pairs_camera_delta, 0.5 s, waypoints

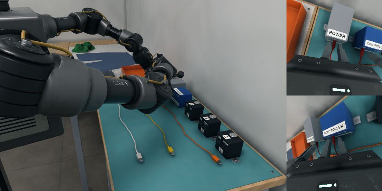R 143 -18 1092, 39 44 81, 24 80 -55, 23. L 106 -67 1209, 55 66 52, 33 40 -86, 22. Base. Camera 522, 0 -90 -43

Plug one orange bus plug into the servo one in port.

R: position x=+62 y=+35 z=-133 rotation rx=-19.3 ry=+9.9 rz=-3.1 grip=+4 | L: position x=-15 y=-19 z=-29 rotation rx=-0.1 ry=-16.2 rz=-7.4 grip=+1 | base forward=+0 left=+0 turn_left=+0.0
